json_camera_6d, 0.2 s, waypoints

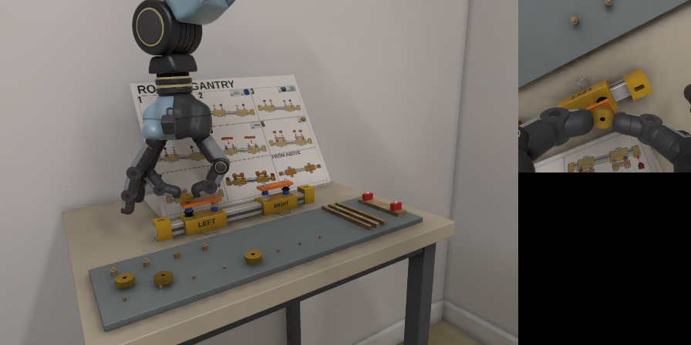R -130 40 665, 5 97 26, -100 5 0, 18, tips 0 -23 159, 30 94 176, 0 18 160, -30 95 177. Camera 272, -5 -97 -26
{"arm": {"position": [-0.130, 0.040, 0.665], "rotation": [0.015, 0.256, -0.967, -0.999, 0.053, -0.001], "gripper": 0.018, "thumb": [0.000, -0.023, 0.159], "index": [0.030, 0.094, 0.176], "middle": [0.000, 0.018, 0.160], "ring": [-0.030, 0.095, 0.177]}}

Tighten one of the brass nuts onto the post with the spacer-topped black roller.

{"arm": {"position": [-0.130, 0.040, 0.665], "rotation": [0.419, 0.213, -0.883, -0.907, 0.152, -0.394], "gripper": 0.021, "thumb": [0.000, -0.024, 0.159], "index": [0.030, 0.095, 0.176], "middle": [0.000, 0.020, 0.160], "ring": [-0.030, 0.095, 0.176]}}
